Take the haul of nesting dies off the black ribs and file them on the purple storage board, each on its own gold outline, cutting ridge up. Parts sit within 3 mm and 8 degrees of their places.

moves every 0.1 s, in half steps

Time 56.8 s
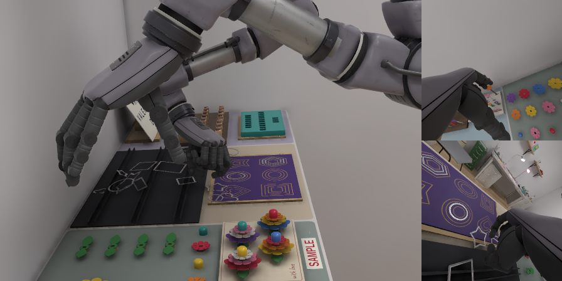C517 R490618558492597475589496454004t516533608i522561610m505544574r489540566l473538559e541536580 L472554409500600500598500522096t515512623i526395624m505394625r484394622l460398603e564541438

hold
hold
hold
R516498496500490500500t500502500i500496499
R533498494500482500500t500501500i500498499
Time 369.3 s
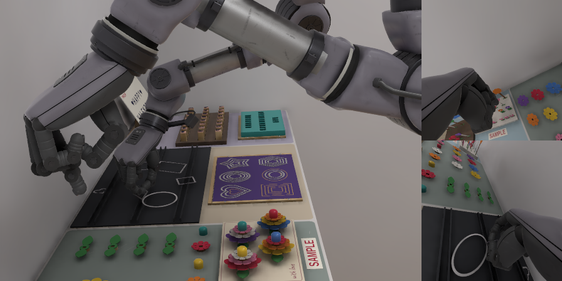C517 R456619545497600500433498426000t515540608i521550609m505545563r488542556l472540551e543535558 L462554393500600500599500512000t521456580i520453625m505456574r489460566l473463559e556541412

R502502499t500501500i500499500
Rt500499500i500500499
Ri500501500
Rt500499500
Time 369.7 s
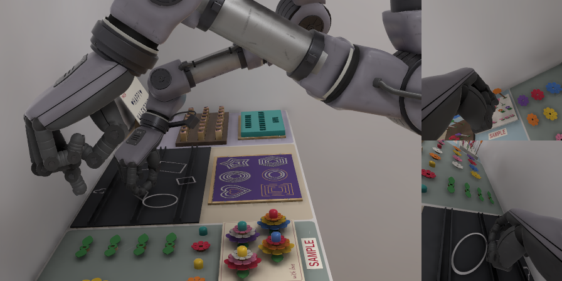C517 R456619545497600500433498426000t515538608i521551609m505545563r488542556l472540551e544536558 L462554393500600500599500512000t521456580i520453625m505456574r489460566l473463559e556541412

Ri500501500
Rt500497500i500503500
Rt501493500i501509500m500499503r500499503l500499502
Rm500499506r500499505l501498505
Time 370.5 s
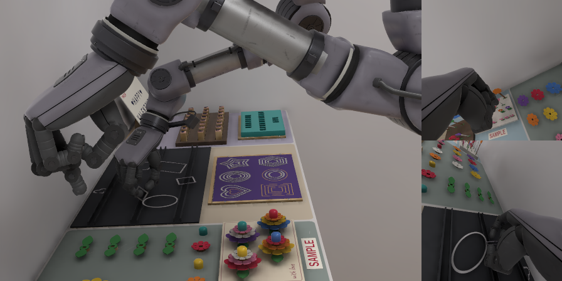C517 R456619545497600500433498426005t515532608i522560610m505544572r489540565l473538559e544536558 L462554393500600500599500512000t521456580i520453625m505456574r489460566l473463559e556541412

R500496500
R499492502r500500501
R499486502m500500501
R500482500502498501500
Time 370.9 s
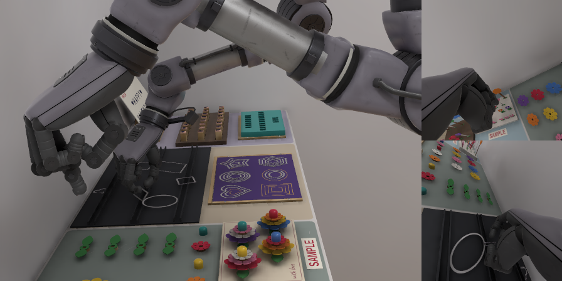C517 R456617545497600501433498426004t515532608i522560610m505543574r489540566l473538559e544535559 L462554393500600500599500512000t521456580i520453625m505456574r489460566l473463559e556541412

R498480499505488497500
R496480501507476496500
R491484501510470495500
R493490502511472493500
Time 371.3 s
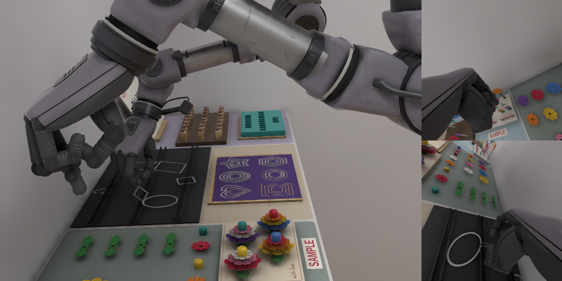C517 R455613545499600507447505415004t515532608i522560610m505543574r489540566l473538559e542535560 L462554393500600500599500512000t521456580i520453625m505456574r489460566l473463559e556541412

R492494506511472493500
R492494512510470495500
R491494516510470495500
R493496517511474493500
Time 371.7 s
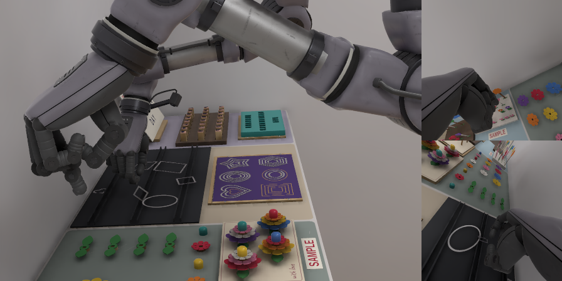C517 R453612549501599515468514406004t515532608i522560610m505543574r489540566l473538559e534536559 L462554393500600500599500512000t521456580i520453625m505456574r489460566l473463559e556541412

R495500517510480495500
R498504514505486497500
R500506508502492499500
R501508504
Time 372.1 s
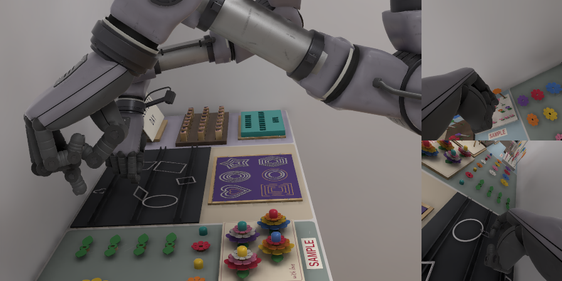C517 R453613551502598519477519405004t515532608i522560610m505543574r489540566l473538559e530536558 L462554393500600500599500512000t521456580i520453625m505456574r489460566l473463559e556541412

hold
hold
hold
R498504501
R498508501
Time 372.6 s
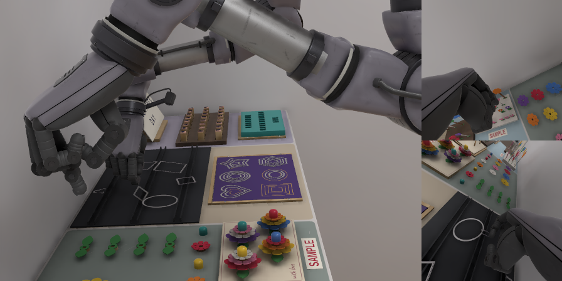C517 R453614552502598519477519405004t515532608i522560610m505543574r489540566l473538559e530536558 L462554393500600500599500512000t521456580i520453625m505456574r489460566l473463559e556541412

R498508501
R499506502
R502506501
R504506499
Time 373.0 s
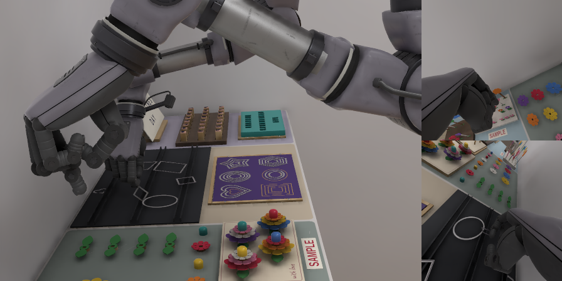C517 R452615552502598519477519405004t515532608i522560610m505543574r489540566l473538559e529536557 L462554393500600500599500512000t521456580i520453625m505456574r489460566l473463559e556541412

R504504499
R504504499
R504506499
Ri500501501
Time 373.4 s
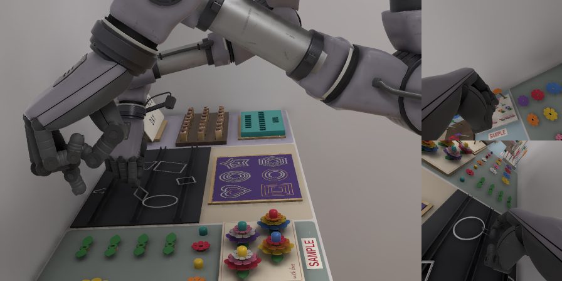C517 R452616552501598519477518405004t515532608i522559609m505543574r489540566l473538559e529536557 L462554393500600500599500512000t521456580i520453625m505456574r489460566l473463559e556541412

hold
Ri500502501
Ri500502501
R504502499
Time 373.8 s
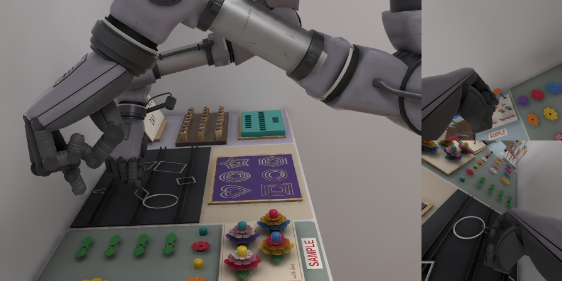C517 R453616552502598519477518405004t516532608i522560609m505543574r489540566l473538559e529536557 L462554393500600500599500512000t521456580i520453625m505456574r489460566l473463559e556541412

hold
hold
hold
hold
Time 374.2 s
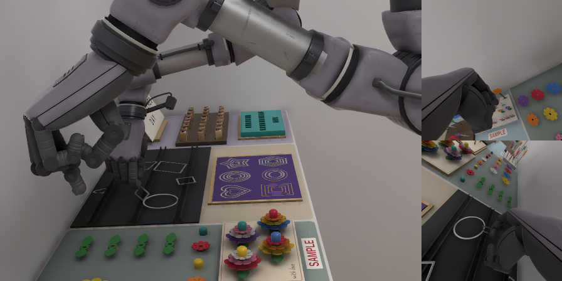C517 R453616552502598519477518405005t516532608i522561610m505543574r489540566l473538559e529536557 L462554393500600500599500512000t521456580i520453625m505456574r489460566l473463559e556541412

hold
hold
Ri500501501
hold
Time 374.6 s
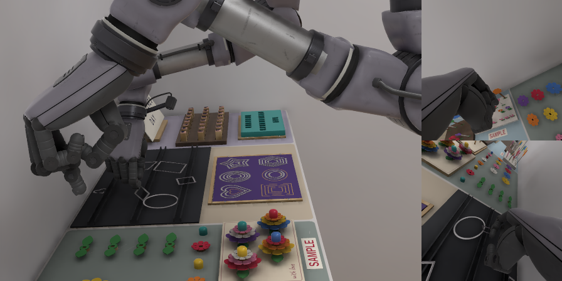C517 R453616552502598519477518405005t516532608i522561610m505543574r489540566l473538559e529536557 L462554393500600500599500512000t521456580i520453625m505456574r489460566l473463559e556541412

hold
hold
hold
R502502501
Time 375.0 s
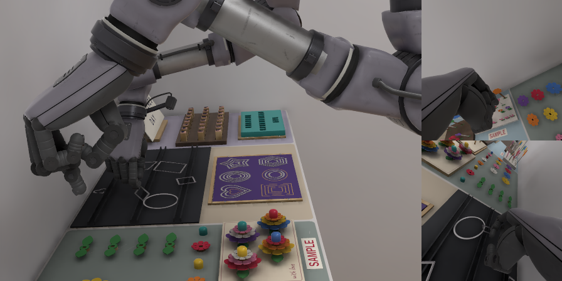C517 R453616552502598519477518405005t516532608i522561610m505543574r489540566l473538559e529536557 L462554393500600500599500512000t521456580i520453625m505456574r489460566l473463559e556541412

hold
hold
Ri500499500
hold
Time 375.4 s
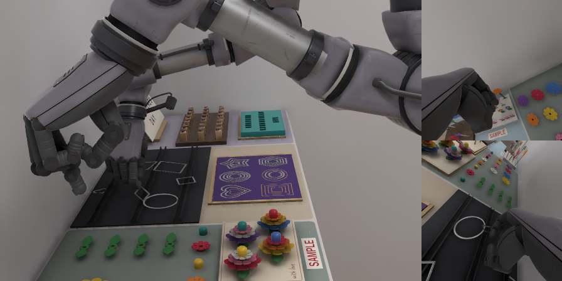C517 R453616552502598519477518405005t515532608i522561610m505543574r489540566l473538559e529536557 L462554393500600500599500512000t521456580i520453625m505456574r489460566l473463559e556541412

hold
Ri500501500
Ri500501500
hold
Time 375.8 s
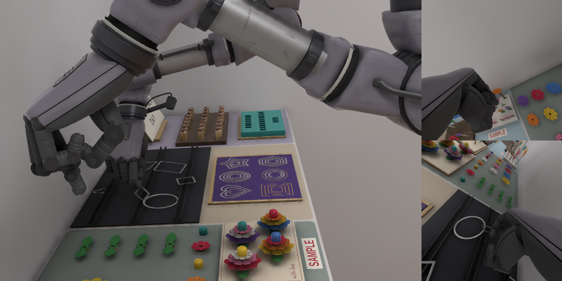C517 R453616552502598519477519405004t515532608i522560610m505543574r489540566l473538559e529536557 L462554393500600500599500512000t521456580i520453625m505456574r489460566l473463559e556541412

hold
hold
hold
hold
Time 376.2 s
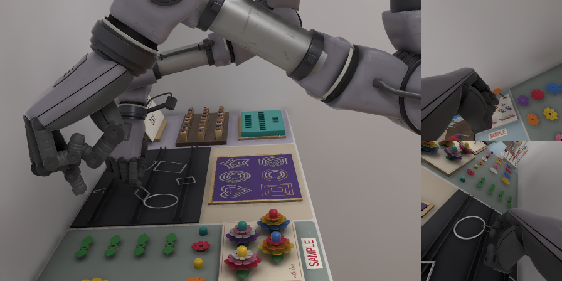C517 R453616552502598519477519405004t516532608i522561610m505543574r489540566l473538559e529536557 L462554393500600500599500512000t521456580i520453625m505456574r489460566l473463559e556541412

hold
hold
hold
hold
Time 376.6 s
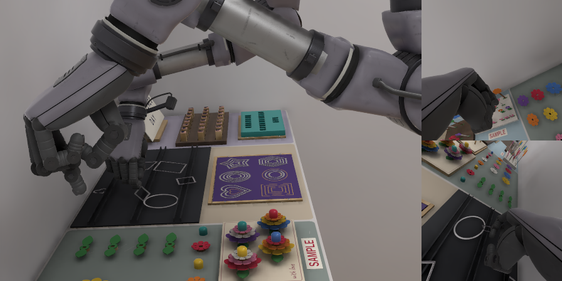C517 R453616552502598519477519405005t516532608i522561610m505543574r489540566l473538559e529536557 L462554393500600500599500512000t521456580i520453625m505456574r489460566l473463559e556541412

R504502499
R507504498
R507504498
R509506499
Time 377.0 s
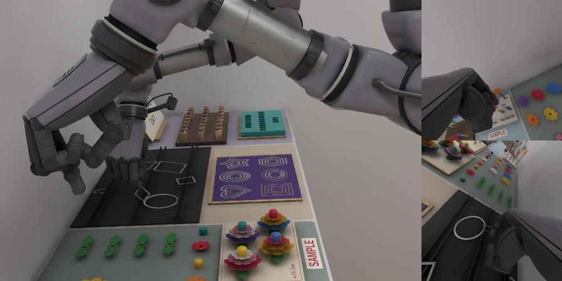C517 R453616551501598519476518405004t516532608i522560609m505543574r489540566l473538559e530536557 L462554393500600500599500512000t521456580i520453625m505456574r489460566l473463559e556541412

R509506499
hold
hold
hold
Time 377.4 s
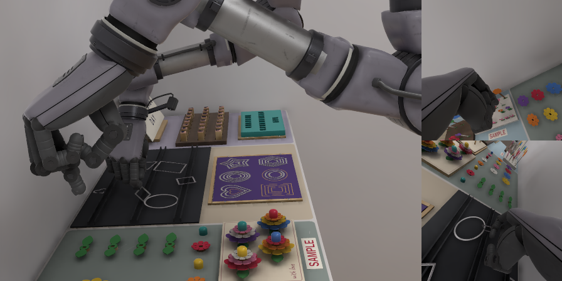C517 R453616551501598518476518405004t516532608i522560609m505543574r489540566l473538559e530536557 L461554393500600500599500512000t521456580i520453625m505456574r489460566l473463559e556541412

R509506499
R511506499
R513506500i500501501
R513508500
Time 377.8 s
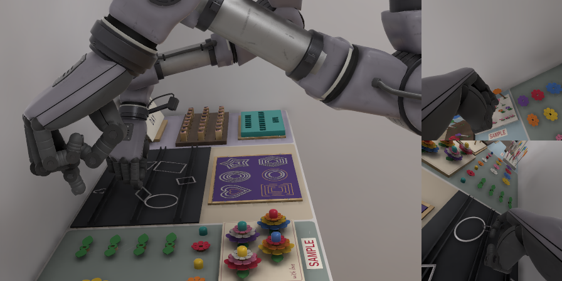C517 R454616551501598518476518405004t516532608i522561609m505543574r489540566l473538559e531536557 L461554393500600500599500512000t521456580i520453625m505456574r489460566l473463559e556541412

hold
hold
hold
Ri500499499
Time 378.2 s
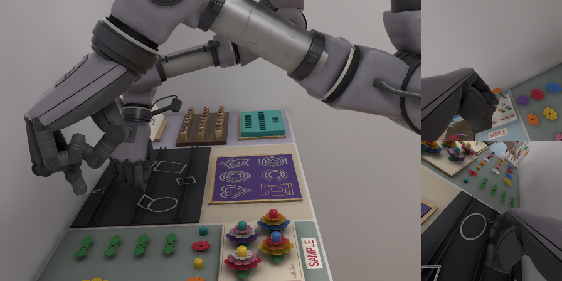C517 R455617551502598519477519405005t515532608i522561610m505543574r489540566l473538559e531536557 L462554393500600500599500512000t521456580i520453625m505456574r489460566l473463559e556541412

hold
hold
R501494498
R501490496498500499500
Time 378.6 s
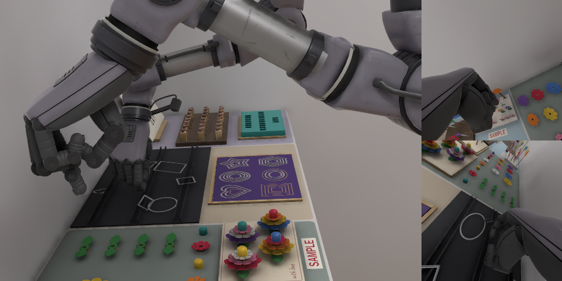C517 R455617551502598519477519405004t515532608i522560609m505543574r489540566l473538559e532536557 L462554393500600500599500512000t521456580i520453625m505456574r489460566l473463559e556541412

R502488492494500500500
R502486486489498501500
R505490478489498501500
R506494473489496501500
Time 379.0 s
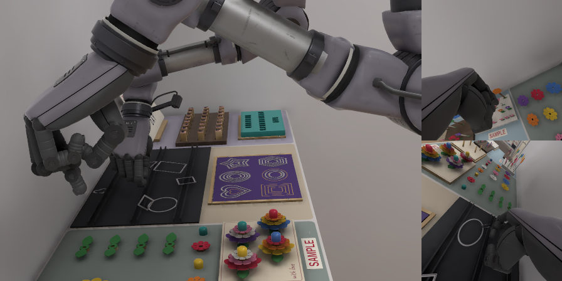C517 R456614547501599513478513403004t515532608i522560609m505543574r489540566l473538559e533536558 L462554393500600500599500512000t521456580i520453625m505456574r489460566l473463559e556541412

R507498471489494501500
R509500471487494500500
R511502472487492500500
R513506472489490501500
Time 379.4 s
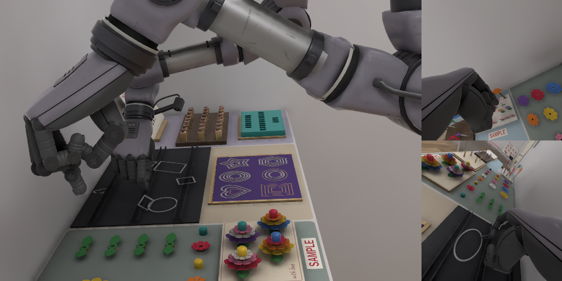C517 R458614541500600504483504402004t515532608i522560609m505543574r489540566l473538559e534536557 L462554393500600500599500512000t521456580i520453625m505456574r489460566l473463559e556541412

R510514476492490500500
R505520483496492499500
R501522490
R500522494500498500500
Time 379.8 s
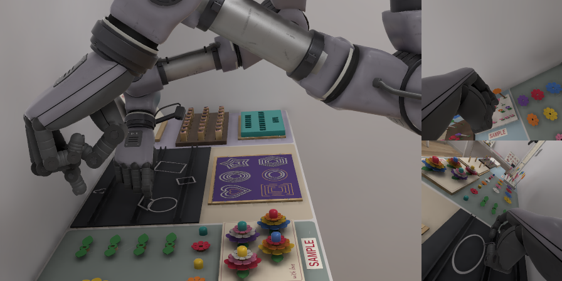C517 R459618536500600500488500401004t515532608i522560609m505543574r489540566l473538559e532537554 L462554393500600500599500512000t521456580i520453625m505456574r489460566l473463559e556541412

R501518498
R500512500
R499506502
hold
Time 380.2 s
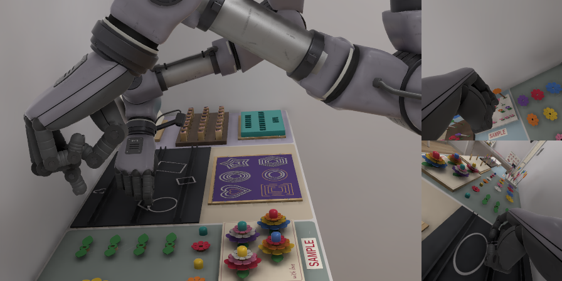C517 R459621536500600500489500401004t515532608i522560609m505543574r489540566l473538559e531538553 L462554393500600500599500512000t521456580i520453625m505456574r489460566l473463559e556541412

hold
R500500500t500501500i500499500
Rt500505500i500495500
hold
Ri500495500
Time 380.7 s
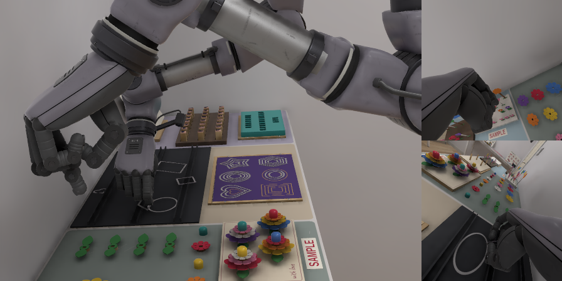C517 R459621536500600500489500401000t516536608i522557609m505543574r489540566l473538559e531538553 L462554393500600500599500512000t521456580i520453625m505456574r489460566l473463559e556541412

Rt500503500i500495500
Ri500495500
Rt500503500i500496500
Rt500504500
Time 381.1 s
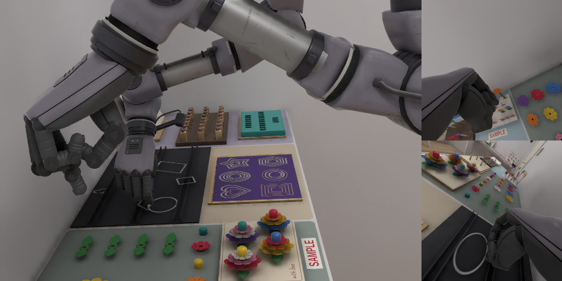C517 R459621536500600500489500401000t515538608i521551610m505543574r489540566l473538559e531538553 L462554393500600500599500512000t521456580i520453625m505456574r489460566l473463559e556541412

Rt500501499i500499499
Rt501502498i500496497m500500498r500500498l500500499
Rt501503498m500500497r500500497l500500497
Rt501504498i500495498m500500497r500500497
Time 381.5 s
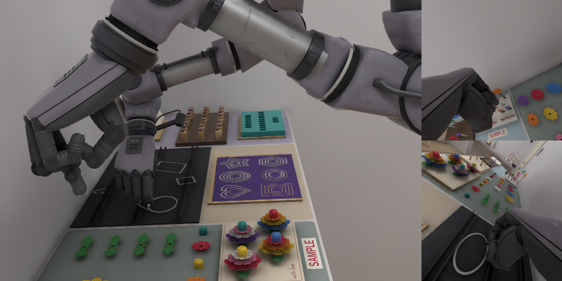C517 R459621536500600500489500401000t515539608i521550609m505543572r489540564l473538558e531538553 L462554393500600500599500512000t521456580i520453625m505456574r489460566l473463559e556541412

Rm500500497r500500497l500500498
R500494500t501504498m500500497r500500497l500500498
R500488500500498500500t501505498m500500497r500500497l500500498
R501484496500492500500m500500497r500500497l500500498
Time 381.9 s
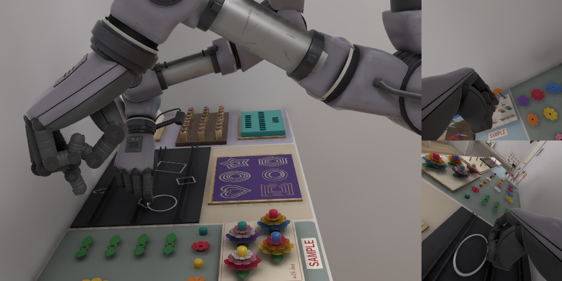C517 R460620536500600500489500401000t515540608i521549609m505543569r489540560l473538555e531538553 L462554393500600500599500512000t521456580i520453625m505456574r489460566l473463559e556541412

R502482492500486500500
R509486486500478500500m500500497r500501497l500501498
R510492480498470499500
R511494478498468499500i500496497m500500497l500501498
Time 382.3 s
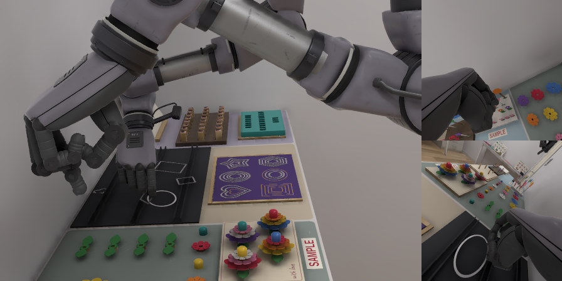C517 R461617533500600500506500400000t515540608i521550609m505543565r488541557l473539553e530538551 L462554393500600500599500512000t521456580i520453625m505456574r489460566l473463559e556541412

R513496479500466500500m500501498r500501499
R514498481500468500500
R513498479501468498500m500501499r500501499l500501499
R512498481501466498500
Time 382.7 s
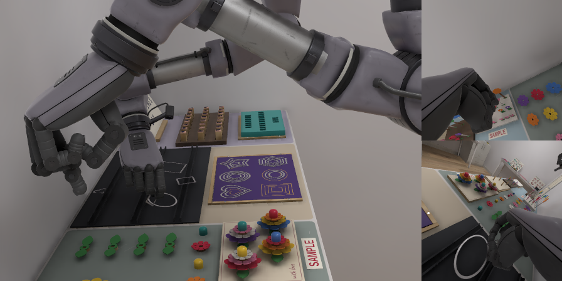C517 R464616529500600500530500405000t515540608i521550609m505544563r488542556l472539551e527539545 L462554393500600500599500512000t521456580i520453625m505456574r489460566l473463559e556541412

R515500479500466500500
R517500480500468500500
R517500480501468498500
R517500480500466500500
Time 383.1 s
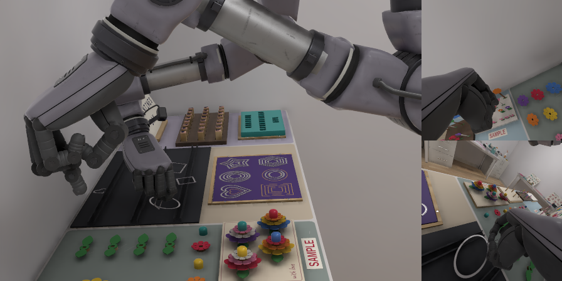C517 R467616524500600500554500416000t515540608i521550609m505545563r488543555l472540551e525540538 L462554393500600500599500512000t521456580i520453625m505456574r489460566l473463559e556541413

R519502481500466500500
R520502481501468498500
R519502481501468498500
R515502484502470501500
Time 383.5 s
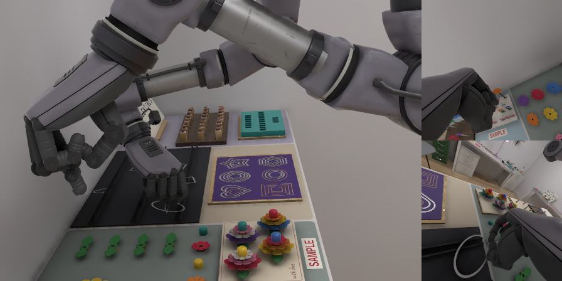C517 R471616520500600500573500432000t515540608i521550609m505545563r488543555l472540551e525541530 L462554393500600500599500512000t521456580i520453625m505456574r489460566l473463559e556541412

R515502486502474501500
R514504490500480500500
R511504493500488500500
R505500497501494498500
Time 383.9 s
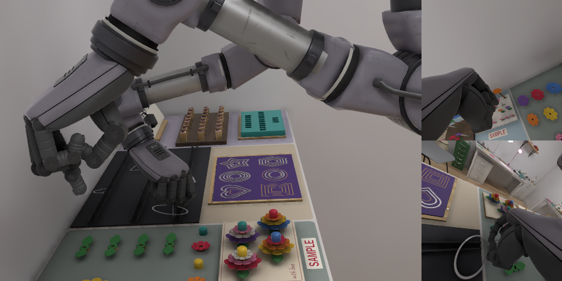C517 R474617518500600500583500444000t515540608i521550609m505545563r488543555l472540551e525541524 L462554393500600500599500512000t521456580i520453625m505456574r489460566l473463559e556541412

hold
R498500499
hold
hold
